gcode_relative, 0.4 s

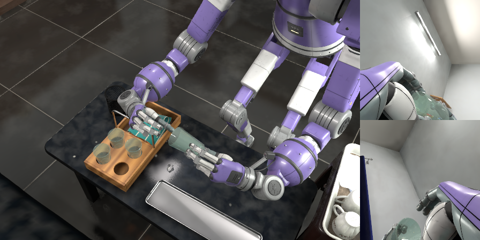R 543 -126 730, 0 100 0, 71 0 71, 62, tips 15 8 124, 24 85 125, 7 85 126, -10 40 66. L 540 -15 731, 0 -100 0, -71 0 -71, 38, tips 15 -20 124, 24 -73 125, 6 -74 125, -10 -43 56. Base. Camera 958 252 1485, -49 -38 -79, -61 79 0

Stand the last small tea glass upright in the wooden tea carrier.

T1 G91 G1 X-0.2 Y39.7 Z0.2 A0.0 B0.0 C0.0 S62.0
T2 G91 G1 X-0.1 Y0.4 Z0.1 A0.0 B0.0 C0.0 S23.2
